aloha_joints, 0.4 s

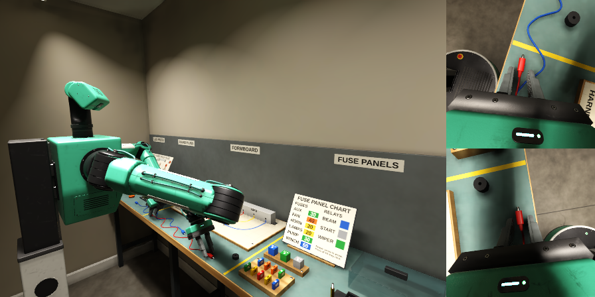R joints 69 57 -104 127 -127 105 -14, 391 -354 18, -1 -54 -84, -100 1 1, 26. L joints 87 23 -121 117 -99 95 16, 396 177 23, -8 54 -84, 99 15 0, 25. Torso joints 694. Base. Camera -134 -1051 563, 66 74 -13, 74 -67 -3
[1.510, 0.407, -2.107, 2.042, -1.737, 1.659, 0.277, 0.23, 1.201, 0.996, -1.814, 2.212, -2.214, 1.827, -0.240, 0.24, 0.694, 0.000, 0.000, 0.000]

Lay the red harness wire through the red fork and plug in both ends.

[1.508, 0.417, -2.115, 2.047, -1.748, 1.654, 0.275, 0.23, 1.196, 1.007, -1.819, 2.208, -2.225, 1.815, -0.248, 0.23, 0.694, 0.000, 0.000, 0.000]
